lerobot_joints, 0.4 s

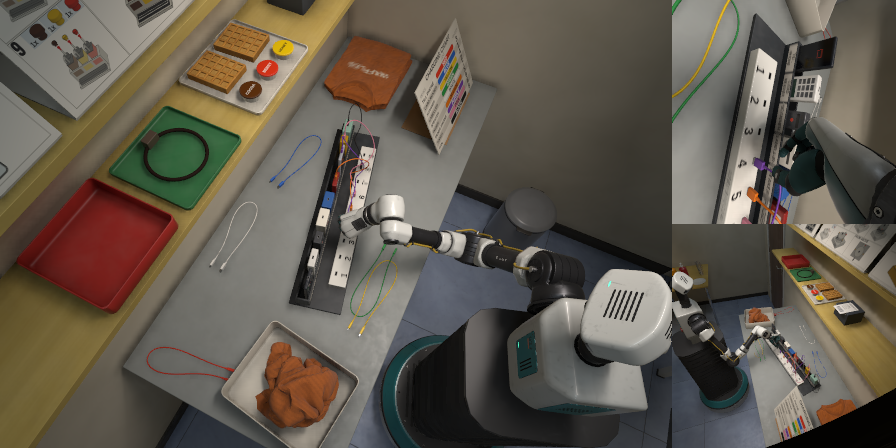R joints 17 31 111 24 -86 -49, 503 -412 119, 22 -58 -79, 72 64 -27, 6, tips 15 31 123, 16 62 125, 6 44 73, -10 40 65, -22 39 59. Torso joints 355. Base. Camera 495 220 1352, 4 -45 -89, -99 -12 2
{"j1.pos": 16.8, "j2.pos": 30.7, "j3.pos": 110.7, "j4.pos": 23.8, "j5.pos": -86.1, "j6.pos": -48.8, "grip.pos": 7, "thumb_x.pos": 15.5, "thumb_y.pos": 31.4, "thumb_z.pos": 123.4, "index_x.pos": 15.8, "index_y.pos": 62.2, "index_z.pos": 124.6, "middle_x.pos": 6.4, "middle_y.pos": 43.6, "middle_z.pos": 73.1, "ring_x.pos": -9.6, "ring_y.pos": 40.2, "ring_z.pos": 65.4, "little_x.pos": -21.5, "little_y.pos": 39.1, "little_z.pos": 58.9, "t1.pos": 354.9, "forward.pos": 0.0, "left.pos": 0.0, "turn_left.pos": 0.0}

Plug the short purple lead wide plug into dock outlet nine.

{"j1.pos": 18.5, "j2.pos": 16.4, "j3.pos": 104.8, "j4.pos": -7.3, "j5.pos": -81.9, "j6.pos": -27.9, "grip.pos": 13, "thumb_x.pos": 14.7, "thumb_y.pos": 27.0, "thumb_z.pos": 124.3, "index_x.pos": 15.0, "index_y.pos": 66.3, "index_z.pos": 125.3, "middle_x.pos": 6.3, "middle_y.pos": 44.0, "middle_z.pos": 73.5, "ring_x.pos": -9.7, "ring_y.pos": 39.9, "ring_z.pos": 66.5, "little_x.pos": -21.4, "little_y.pos": 39.1, "little_z.pos": 60.0, "t1.pos": 354.9, "forward.pos": 0.0, "left.pos": 0.0, "turn_left.pos": 0.0}
